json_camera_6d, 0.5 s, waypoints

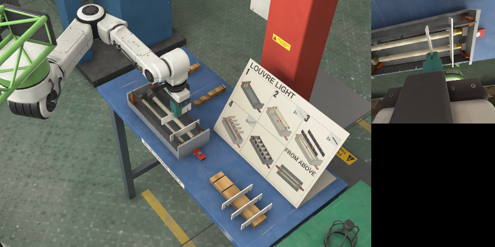R -31 -40 1546, 0 67 75, 60 60 -54, 2. Base. Camera 2061, -1 -66 -75
{"arm": {"position": [-0.031, -0.040, 1.546], "rotation": [0.801, -0.449, 0.396, 0.599, 0.595, -0.536], "gripper": 0.002}, "base": [0.000, 0.000, 0.000]}

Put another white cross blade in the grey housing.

{"arm": {"position": [-0.035, -0.039, 1.556], "rotation": [0.801, -0.449, 0.395, 0.598, 0.595, -0.536], "gripper": 0.000}, "base": [0.000, 0.000, 0.000]}
